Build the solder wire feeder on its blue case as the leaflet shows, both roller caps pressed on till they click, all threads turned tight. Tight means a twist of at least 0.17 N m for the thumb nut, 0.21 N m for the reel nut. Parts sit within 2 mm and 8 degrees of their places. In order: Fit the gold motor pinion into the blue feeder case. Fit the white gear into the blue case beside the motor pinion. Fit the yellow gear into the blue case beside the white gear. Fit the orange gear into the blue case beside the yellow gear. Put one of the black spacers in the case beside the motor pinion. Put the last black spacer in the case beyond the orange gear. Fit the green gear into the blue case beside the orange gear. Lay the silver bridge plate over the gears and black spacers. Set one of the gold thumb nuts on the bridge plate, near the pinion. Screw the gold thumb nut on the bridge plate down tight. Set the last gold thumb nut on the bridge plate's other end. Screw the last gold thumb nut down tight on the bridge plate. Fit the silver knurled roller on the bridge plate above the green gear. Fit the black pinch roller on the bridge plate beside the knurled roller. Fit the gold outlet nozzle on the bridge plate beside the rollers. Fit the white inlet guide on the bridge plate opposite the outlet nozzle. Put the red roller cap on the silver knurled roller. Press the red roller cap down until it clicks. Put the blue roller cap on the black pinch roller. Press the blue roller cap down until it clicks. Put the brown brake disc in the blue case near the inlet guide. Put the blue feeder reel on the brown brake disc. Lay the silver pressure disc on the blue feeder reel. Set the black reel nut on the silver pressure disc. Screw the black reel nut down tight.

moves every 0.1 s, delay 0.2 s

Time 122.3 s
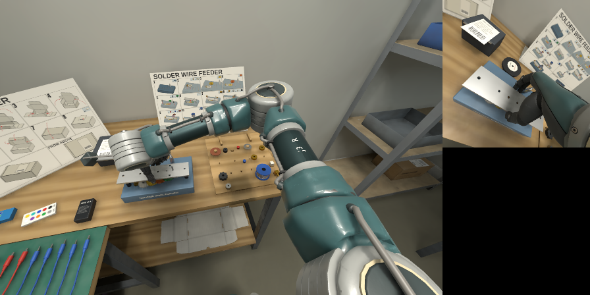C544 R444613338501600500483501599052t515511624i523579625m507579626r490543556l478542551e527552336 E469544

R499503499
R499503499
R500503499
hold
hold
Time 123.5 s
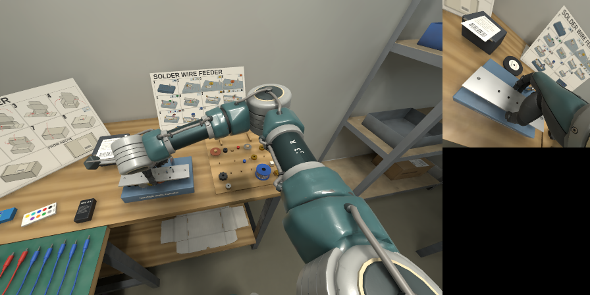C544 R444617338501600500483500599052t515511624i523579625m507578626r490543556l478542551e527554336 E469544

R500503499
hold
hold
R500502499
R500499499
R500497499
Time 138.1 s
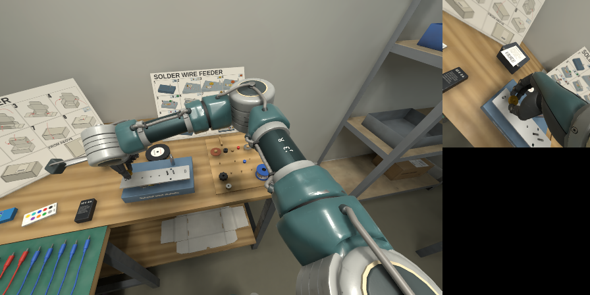C544 R423609334500600500451500587015t515530624i524560625m506560626r490543556l478542551e516550334 E469544

hold
Rt501513496m499493497
hold
hold
R500501498
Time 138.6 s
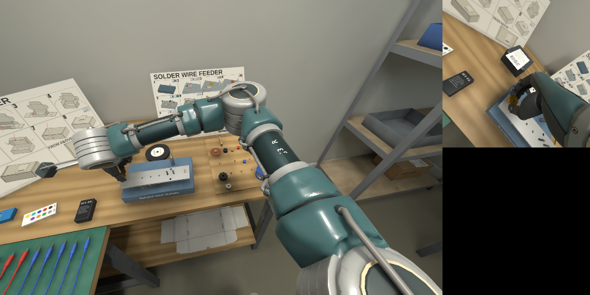C544 R419610333500600500450500587016t515529625i524560626m507560626r490543556l478542551e512551333 E469544

R501503497
R501504498
R500504499
R499503499
R499503498
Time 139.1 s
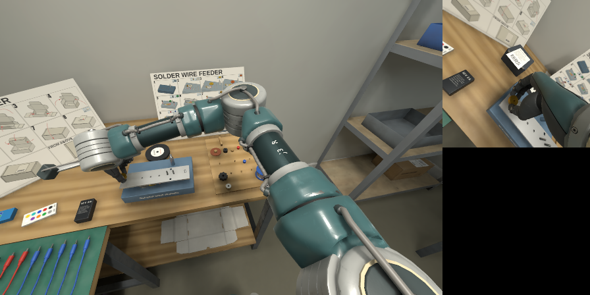C544 R420612333500600500450500587016t515529624i524560626m506560626r490543556l478542551e513552334 E469544

R500502498
R500503498
R500504499t501515496i498492497m500493497
R500504499t502517495i498491497m500492497
R500505499t502518495i498491497
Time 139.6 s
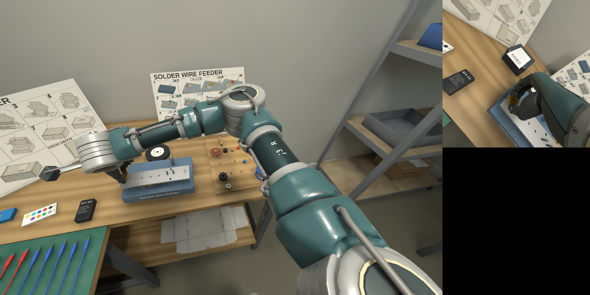C544 R420613333500600500450500587015t515529624i524560626m506560626r490543556l478542551e512553334 E469544

R500506499m500492497
R500500499
hold
hold
hold
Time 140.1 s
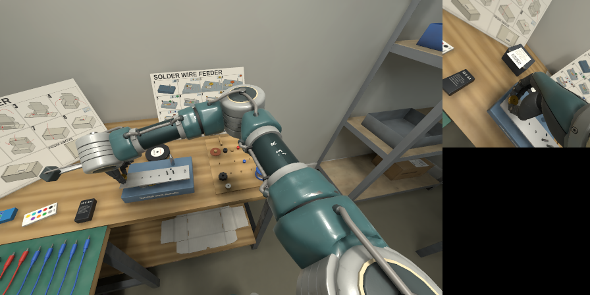C544 R419613333500600500450500587015t515529624i524560625m506559626r490543556l478542551e512553334 E469544

hold
hold
R500500498
R500499498
R500498499
R500498500t501513497i498493498m500495498
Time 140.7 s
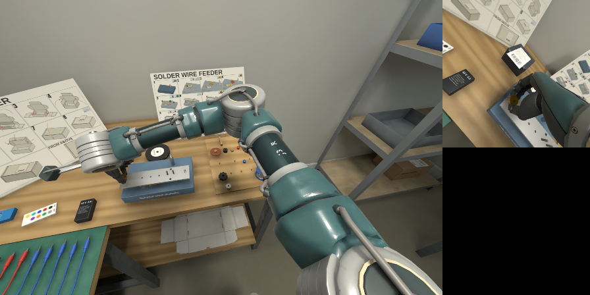C544 R420613333500600500450500587015t516529625i524560625m506559626r490543556l478542551e512553334 E469544

R500499501
Rt501513496
hold
R500501499
R500502499
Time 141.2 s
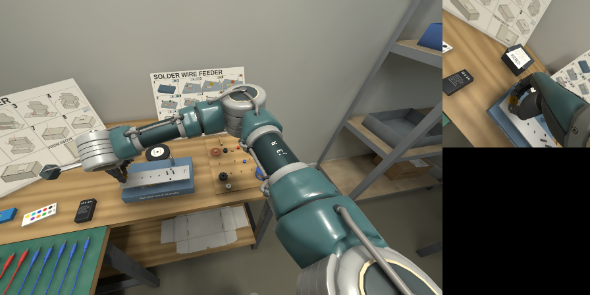C544 R420612333500600500450500587016t516529625i523561626m506560626r490543556l478542551e513553334 E469544

R500503499
R500504499t500514496i499492497m500494497
R500506499t500516496i499491497m500493497
R500507499t501518495i499491497m500493497
R500500499500500500500i498491497
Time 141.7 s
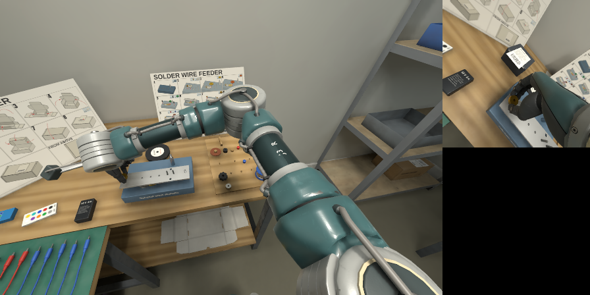C544 R420613333499600500450500587016t515529624i523560625m506559625r490543556l478542551e512553334 E469544

hold
Rt501519494
hold
hold
hold
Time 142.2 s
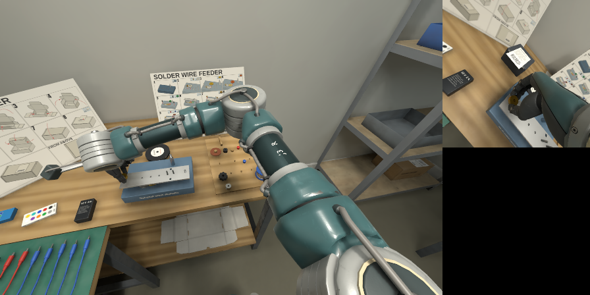C544 R420613333499600500450500587015t515529624i523560625m506559625r490543556l478542551e513553334 E469544

hold
R500499498500500499500
R499498498
R499498498t501517495i499491497
Rt501513496i499493497m500495498
R500499498
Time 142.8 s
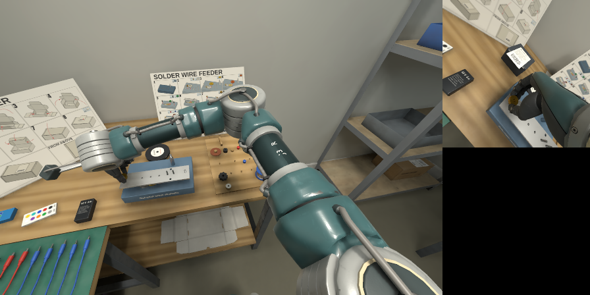C544 R420613333500600500450500587015t515529624i523560625m506560626r490543556l478542551e512553334 E469544

R499500498
R499501498
R500502498
R500503499
R500503499
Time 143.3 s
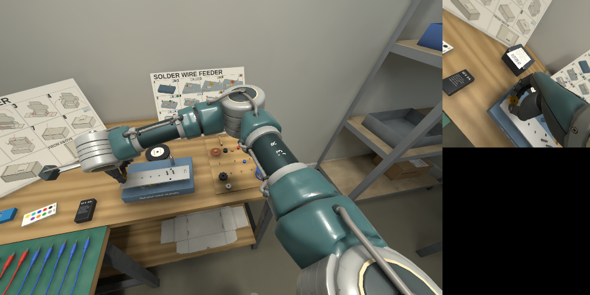C544 R419613333500600500450500587016t515529624i524560625m507560626r490543556l478542551e512553333 E469544

R500505499t501515496i498492498m500494498
R500507499t501517495i498491497m500493497
R500500499500500500500t502519494
hold
hold
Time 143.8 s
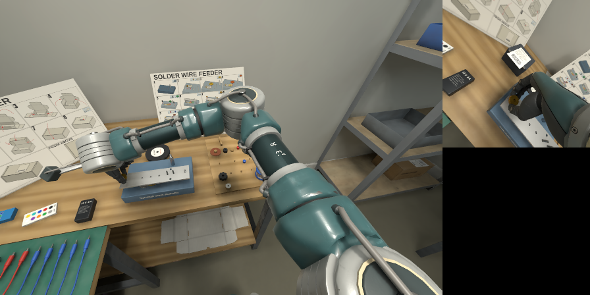C544 R419613333500600500450500587015t515529624i523560625m507559625r490543556l478542551e512554334 E469544

Rt502518495
hold
hold
hold
R500500499500500499500
R500498499
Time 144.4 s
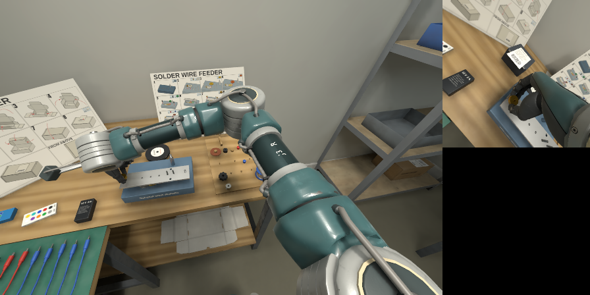C544 R419613333500600500450500587016t515529624i523560625m507560625r490543556l478542551e512554334 E469544

R501498500
R501498501t501513497i499493498m499495499
R501499501
hold
R500501499m500494497
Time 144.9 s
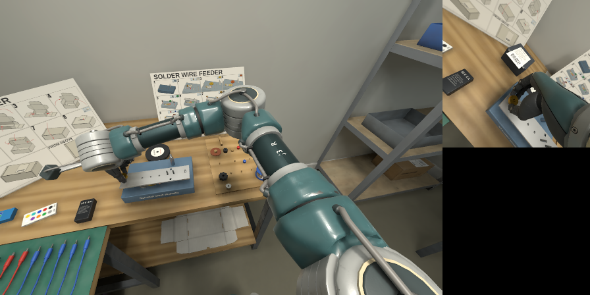C544 R420613333500600500450500587016t515529624i524560625m507560626r490543556l478542551e513553334 E469544

R499502499
R499502499
R500502498
R500503498
R500504499
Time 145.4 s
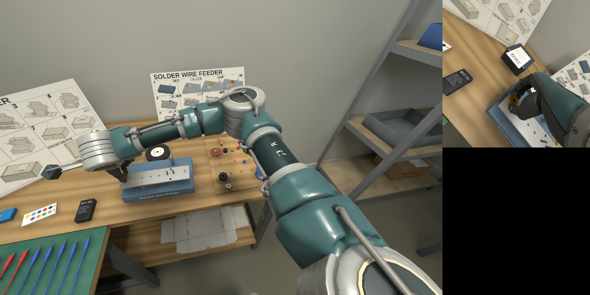C544 R420613334500600500450500587016t515529625i524561625m506560626r490543556l478542551e513554334 E469544

R500504499
Rt501514496i498491497
R500500498t501513496i498492497m500494498
Rt501515496i498491497m500493498
Rt501517495i498490497m500492497
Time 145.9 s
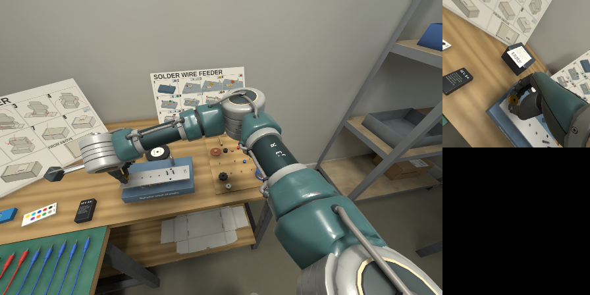C544 R420615334500600500450500587016t516530624i524561625m506560626r490543556l478542551e513555334 E469544

R500500498500514500500t501518494i498489496
R500501498500535500500e470503491
R500501498500549500500t501515496i498490497m500493497
R500500498500554499500t502517495i498490497m500492497e454507481
R500501498500555499500m499491496e455504478
R500501497500554499500e456492476
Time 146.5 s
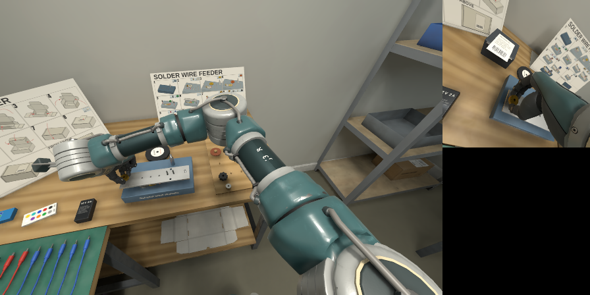C544 R420615334500600499501501600015t515530624i524561625m507560626r490543556l478542551e502556331 E469544

R500500497501540500500t503518494
R500500498501519500500
Ri497489496e493493495
hold
hold
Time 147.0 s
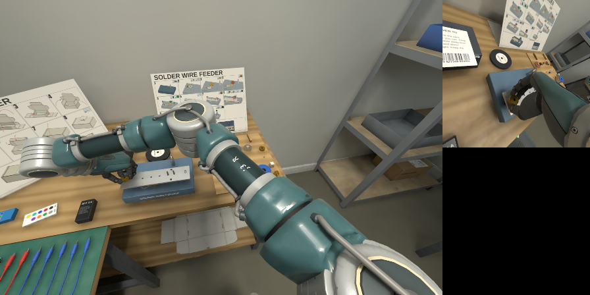C544 R420616334500600500563500578015t515530624i524561626m506560626r490543556l478542551e486556322 E469544

Rt502516495i498489496m500492497e497496498
Rt501508498i499495499m500496499e497495498
Rt499500500i501500500m501500500e497493497
Rt500499500i500501500m500501500e497491497
Rt500498500i500501500m500501500
R499499499t500498500i499502500m499502500
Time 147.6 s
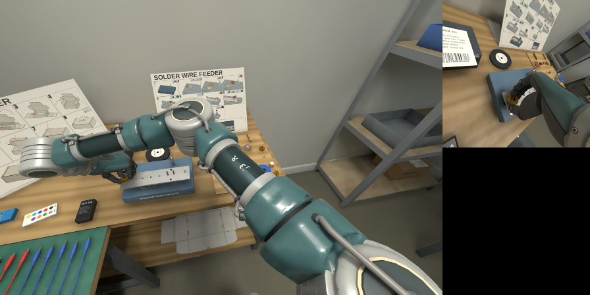C544 R420616334500600500563500578017t516529624i524562626m506561626r490543556l478542551e485555321 E469544

Rt500497500i499503500m500503500
R500499499t500492500i499509499m500511499r500499502l500499501
R500499499500501500500t500487500i500514499m500518498r500498506l501498505
Rt500484500i501516500m500518499r500499504l500498504
R500500499500500500500t500483500i501516500m500516500r500499503l501499506
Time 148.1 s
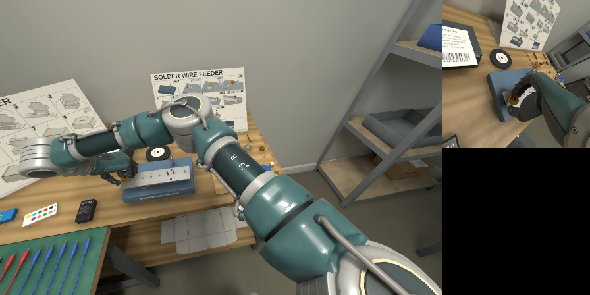C544 R420616334500600500563500578032t515523625i523570625m506570626r490542557l478541551e485552321 E469544

Rt500484500i500515500m500514501r500498504
Rt500491500l501499504
Rl500500502
Rr500500502l500500501
R500499498
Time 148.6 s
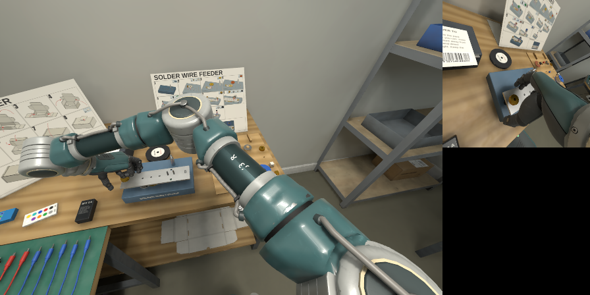C544 R420616334500600500563500578078t515501625i523593625m506594626r490539564l479539559e485552321 E469544

R500499497r500501501e497496498
R500499497500488500500e506490503
R500499498500470500500
R501499500500458500500
R501499500500454500500
R500499499500466500500
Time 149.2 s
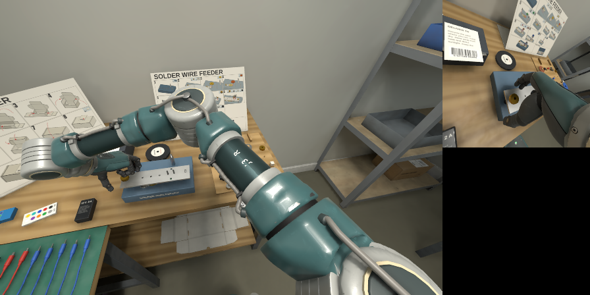C544 R420615333500600500546500589078t515501625i523593625m506594626r490540566l479539559e488548323 E469544

R500499498500485500500
hold
hold
R501500501500500500500
R503502511
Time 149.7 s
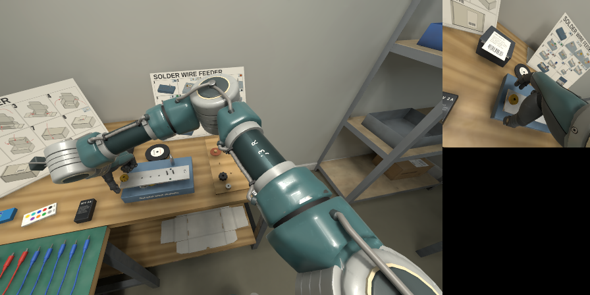C544 R420615333501600500500500600078t515501625i523593625m506594626r490540566l479539559e498545328 E469544

R504504520
R501503520
R496501515
R492499510
R490499508
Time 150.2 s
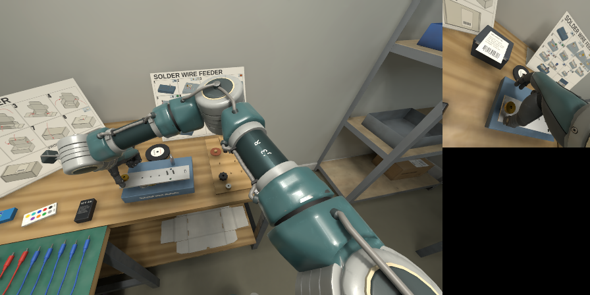C544 R421616340501600499500501600078t515501625i523593625m506594626r490540566l479539559e500547329 E469544

R491499509
R495499511t503508501
R500499512t501510501
R504499511t499511501
R508499508t496510501
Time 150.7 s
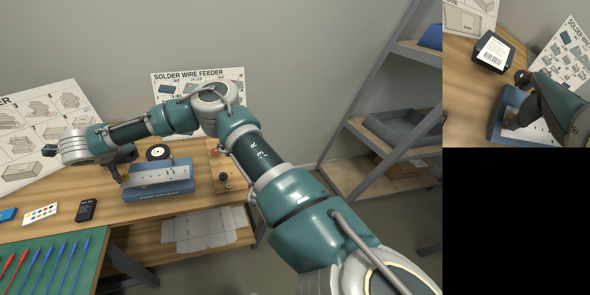C544 R417616345501600499500501600085t517494624i523593625m506594626r490540566l479539559e498548329 E469544

R511500504t494507501
R512500500t492503500
R511500496t492499500
R508499492t495496499
R504499489t497495499
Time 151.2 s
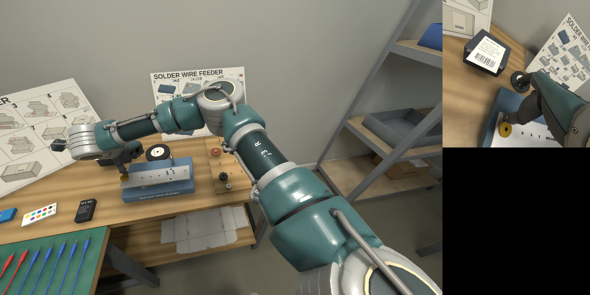C544 R420616349501600500500500600071t517508625i523593625m506594626r490540566l479539559e502548330 E469544

R500500488t499493499
R497500488t501492500e493496497
R492500489t504491500e491497496
R489499492t506492500e490501496
R487499496t509494500
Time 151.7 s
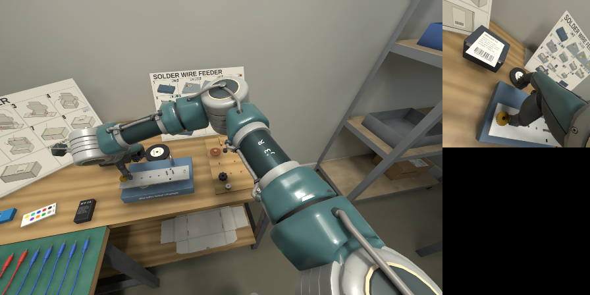C544 R422616345501600500500500600073t508505624i523593625m506594626r490540566l479539559e503547330 E469544

R488499502t511498500
R491499507t511503501
R495499510t509506501
R499499511t504507501
R503500510t500506501
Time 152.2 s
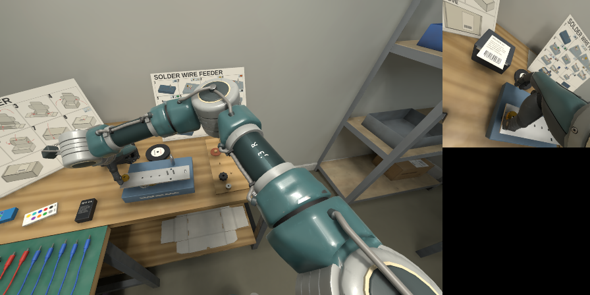C544 R417616344501600499499501600085t516493623i523593625m506594626r490540566l479539559e498548329 E469544

R507499507t497505501
R510499504t495504500
R511499500t492502500
R511500496t490500500
R509500491t489497500
